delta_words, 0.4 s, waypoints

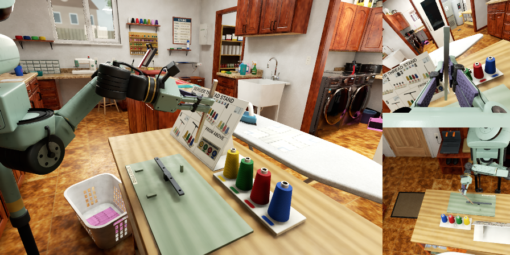R 42 139 565, 89 27 38, 25 40 -88, 9. Base. Camera 448, 1 36 93, 100 -2 0

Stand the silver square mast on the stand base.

R right 93 up 16 away 1 tipnear 13 ccw 7 tipright 24 close 9 B500500500
